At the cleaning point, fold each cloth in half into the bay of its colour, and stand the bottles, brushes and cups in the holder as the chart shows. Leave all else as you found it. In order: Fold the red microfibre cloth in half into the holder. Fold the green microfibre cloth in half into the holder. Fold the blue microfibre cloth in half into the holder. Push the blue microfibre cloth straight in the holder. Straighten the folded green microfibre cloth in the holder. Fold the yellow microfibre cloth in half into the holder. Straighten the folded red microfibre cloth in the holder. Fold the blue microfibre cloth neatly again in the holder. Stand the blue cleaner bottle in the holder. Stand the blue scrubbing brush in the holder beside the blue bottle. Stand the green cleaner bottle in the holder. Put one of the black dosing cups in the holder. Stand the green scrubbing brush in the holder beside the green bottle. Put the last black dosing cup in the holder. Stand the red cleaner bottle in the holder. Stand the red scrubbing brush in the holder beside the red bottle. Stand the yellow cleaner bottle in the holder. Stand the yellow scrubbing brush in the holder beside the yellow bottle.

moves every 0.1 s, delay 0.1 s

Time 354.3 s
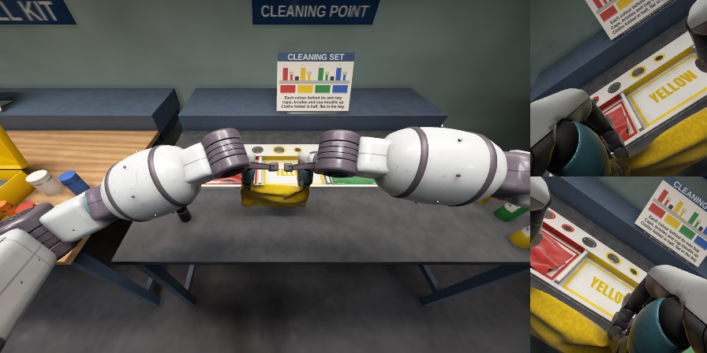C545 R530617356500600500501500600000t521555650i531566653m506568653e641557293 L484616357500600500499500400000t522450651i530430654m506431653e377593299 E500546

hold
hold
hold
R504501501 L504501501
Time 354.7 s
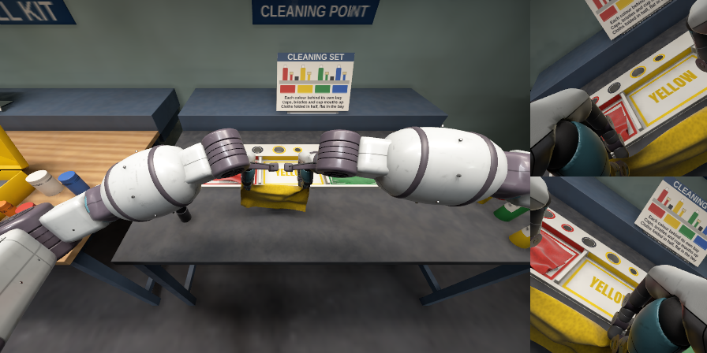C545 R530617356500600500501500600000t521555650i531566653m506568653e641557293 L484616357500600500499500400000t522450651i530430654m506431653e377593299 E500546

R510501502 L510501502
R518501504 L518501504
R522501505 L522501505
R524503506e514494483 L524502506
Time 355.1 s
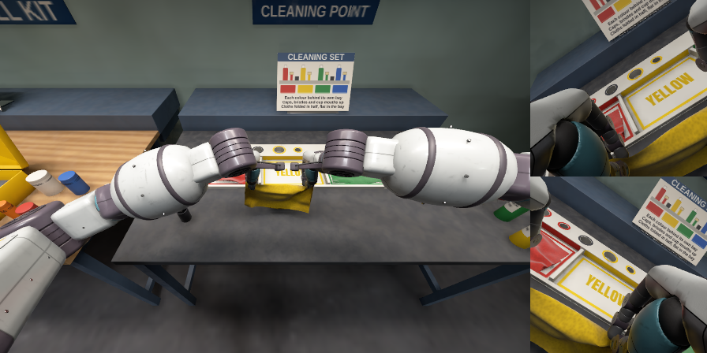C545 R535617357500600500501500600000t521555650i531566653m506568653e644556290 L489616358500600500499500400000t522450651i530430654m506431653e380594301 E500546

R523503507 L523503506
R522504509 L521505508e521501513
R519506511 L519507510499500500500
R517509513499500500500 L517508514498500500500
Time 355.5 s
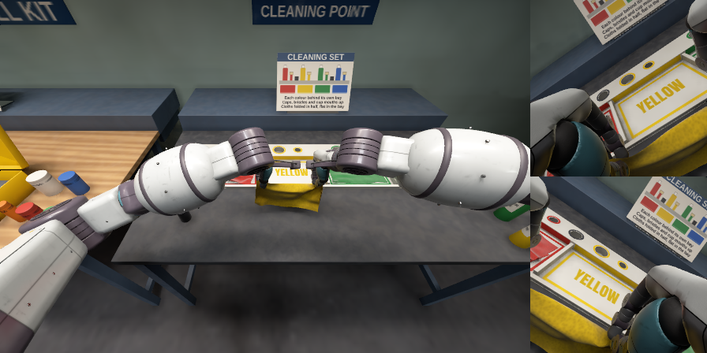C545 R544618360500600500501500600000t521555650i531566653m506568653e649554283 L497618361500600500499500400000t522450651i530430654m506431653e389596306 E500546

R515510515498500500500 L515510515498500500500
R514512517498500500500 L513512516498500500500
R512512518498500500500 L512513517498500500500
R509512519498500500500e497499505 L509512519498500500500
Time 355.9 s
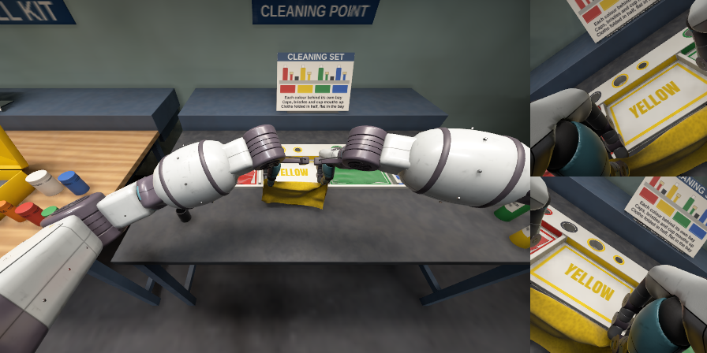C545 R550623366500600497501503600000t521555650i531566653m506568653e650555281 L503622367500600496499496400000t522450651i530430654m506431653e396597310 E500546

R507511520497500500500 L507512520498500500500
R504510521497500500500 L504511521498500499500
R502510522497500500500 L502511522497500499500e507497504
R501511523497500500500 L500510523497500500500
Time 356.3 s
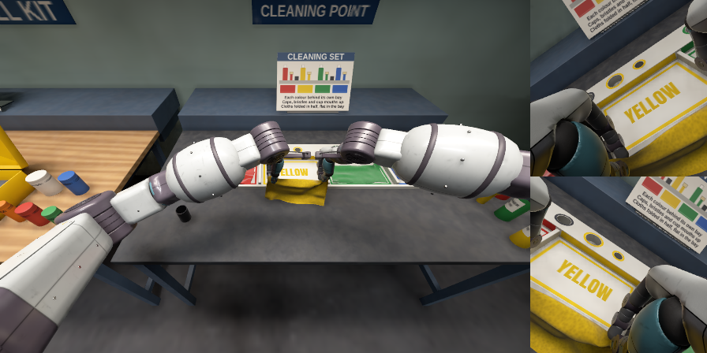C545 R553627374500600493501507600000t521555650i531566653m506568653e648555284 L506626375500600492499492400000t522450651i530430654m506431653e401597312 E500546

R500510523497500500500 L500510523497500500500
R501511522498500500500 L500511523498500500500
R500510522498500500500 L500510523498500500500
R500511522 L500510522
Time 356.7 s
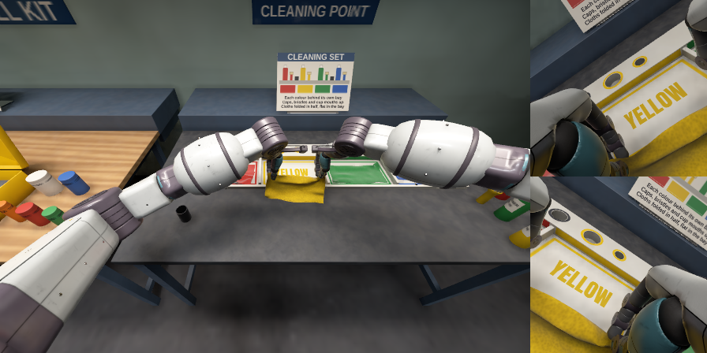C545 R553632383500599489501511599000t521555650i531566653m506568653e644557290 L506631384499599488499488401000t522450651i530430654m506431653e404596314 E500546

R499511523499500500500 L500511522499500499500
R500511522499500500500e488503513 L500512522
R500510523e488502513 L500511523499500500500e508497505
R501511522500500500500e488503512 L500511522e508496505
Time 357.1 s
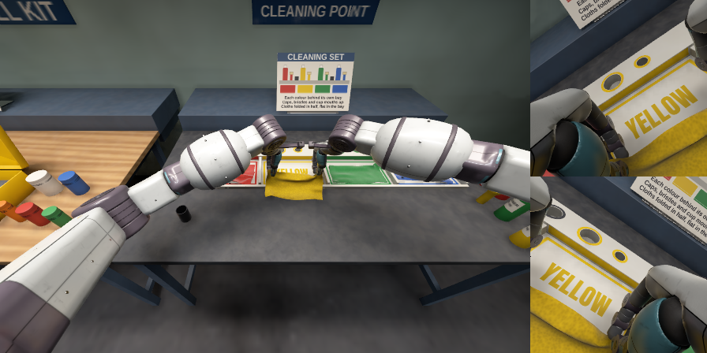C545 R553636392500599486501514599000t521555650i531566653m506568653e639559295 L506635393500599486499486401000t522450651i530430654m506431653e408596315 E500546

R500512521 L500511522e508497504
R500512521 L500512521e508501503
R500511522502500500500 L500512521502499499500e507501502
R500512521 L500512521503499499500
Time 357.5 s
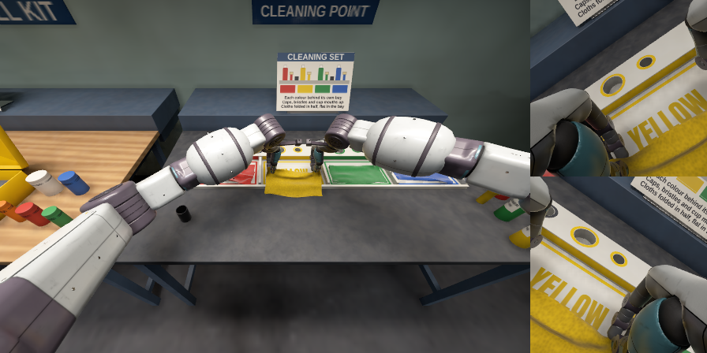C545 R553641400500599486501514599000t521555650i531566653m506568653e634560300 L506640402499599485499485401000t522450651i530430654m506431653e412595317 E500546

R500512521502500500500 L500512521503500500500
R500513521502500500500 L500512521
R501512521503500500500 L500513521502500500500
R500512521504500500500 L500511521504500499500
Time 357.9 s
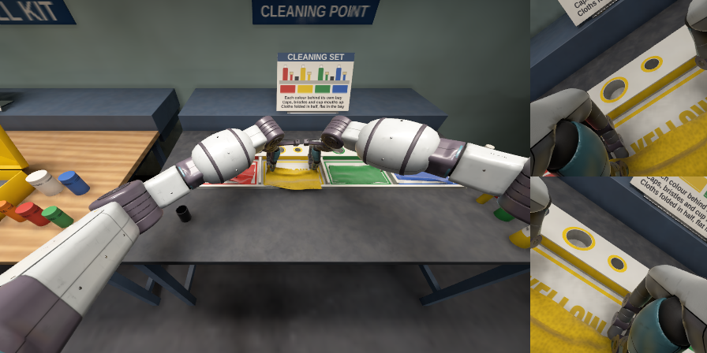C545 R554646409500599488500512599000t521555650i531566653m506568653e629563303 L506645410499599487499487401000t522450651i530430654m506431653e416595319 E500546

R500512520504501500500 L500511520504500500500
R500509517504500500500 L499509516504500500500
R500505513504500500500e495501504 L500506512504500500500
L500503506
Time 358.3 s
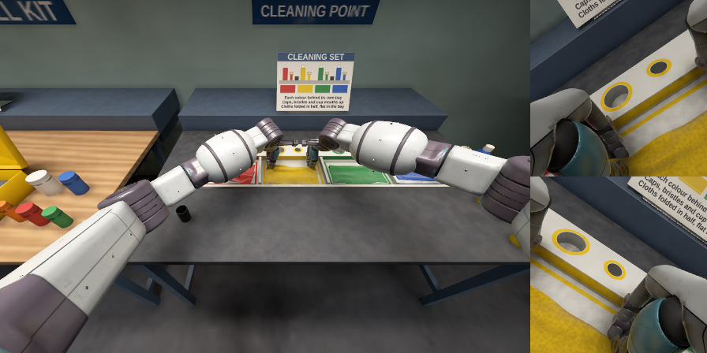C545 R554650417500600492501508600000t521555650i531566653m506568653e625567306 L506649418500600491499491400000t522450651i530430654m506431653e420596319 E500546

R499500502 L501500502502500500500
R500499500501500500500
hold
hold
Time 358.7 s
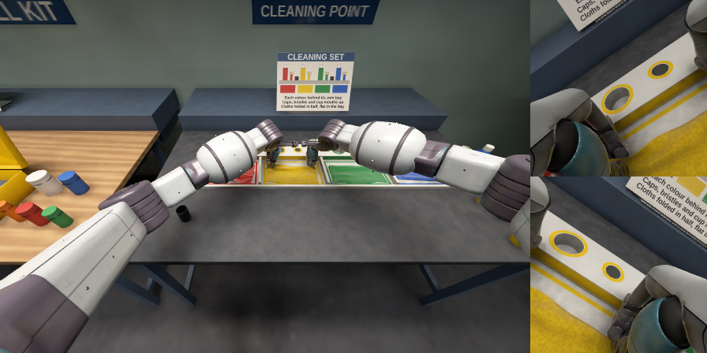C545 R554650418500600494501506600000t521555650i531566653m506569653e624566307 L507649419500600494499494400000t522450651i530430654m506431653e420596319 E500546

hold
R500500502501500500500 L500500501501500500500
R499501504 L500501502
R499501505502500500500 L500501503502500499500
R499502505502500500500 L500501503502500499500
